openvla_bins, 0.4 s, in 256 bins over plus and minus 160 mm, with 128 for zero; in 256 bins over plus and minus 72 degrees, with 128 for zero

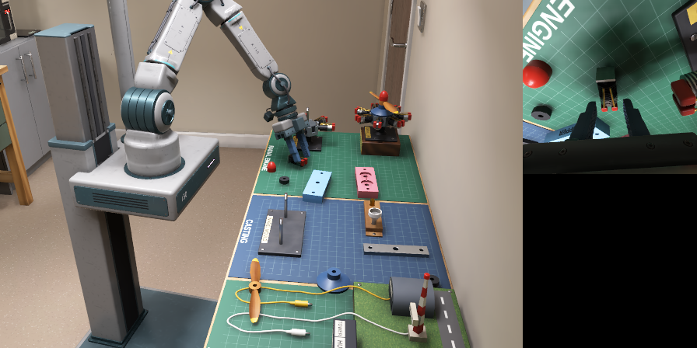R 123 -56 1589, 34 93 14, 68 -35 65, 37. Base. Camera 1530, -1 -89 -47

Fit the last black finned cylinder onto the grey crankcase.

129 137 133 128 128 128 86 128 128 128
